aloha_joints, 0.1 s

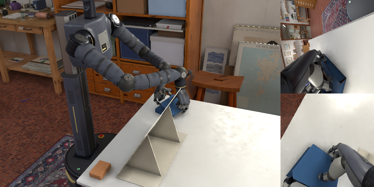R joints 61 15 -69 65 55 -88 68, 576 -65 788, -50 21 -84, 77 -34 -55, 52, tips 15 1 124, 15 93 125, 6 43 74, -10 40 66, -21 39 59. L joints 35 28 -57 95 74 -54 -109, 491 -8 772, 58 -38 -72, 66 73 16, 38, tips 13 -11 114, 15 -84 116, 6 -43 74, -10 -40 66, -21 -40 60. Torso joints 672. Base. Camera 830 -1519 1666, -28 84 -47, 96 29 -4
[0.609, 0.491, -0.996, 1.657, 1.297, -0.949, -1.894, 0.40, 0.013, -0.011, 0.114, 0.015, -0.084, 0.116, 0.006, -0.043, 0.074, -0.010, -0.040, 0.066, -0.021, -0.040, 0.060, 1.060, 0.260, -1.197, 1.127, 0.968, -1.529, 1.190, 0.54, 0.015, 0.001, 0.124, 0.015, 0.093, 0.125, 0.006, 0.043, 0.074, -0.010, 0.040, 0.066, -0.021, 0.039, 0.059, 0.672, 0.000, 0.000, 0.000]

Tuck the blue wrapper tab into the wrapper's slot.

[0.603, 0.484, -0.996, 1.629, 1.316, -0.946, -1.912, 0.36, 0.021, -0.014, 0.115, 0.015, -0.084, 0.116, 0.006, -0.044, 0.074, -0.010, -0.040, 0.066, -0.021, -0.039, 0.060, 1.057, 0.262, -1.193, 1.144, 0.974, -1.542, 1.199, 0.54, 0.015, 0.000, 0.124, 0.015, 0.092, 0.125, 0.006, 0.043, 0.075, -0.010, 0.040, 0.066, -0.022, 0.039, 0.059, 0.671, 0.000, 0.000, 0.000]
